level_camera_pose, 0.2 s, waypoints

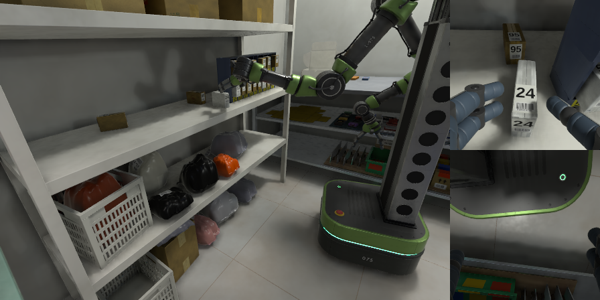R 827 589 1250, 0 100 0, -91 0 41, 126, tips 0 -75 146, 12 74 147, -12 74 147. L -4 190 1180, -57 47 67, 76 0 65, 45, tips 0 31 145, 12 -30 146, -12 -31 147. Base. Camera 1114, -2 41 91, 100 6 0
R707647562500600500409500541126t500500500i500500500m500500500 L499548545443547567576500565045t500500500i500500500m500500500 B500500500

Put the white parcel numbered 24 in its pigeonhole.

L499550546443547567576500565045m500500501
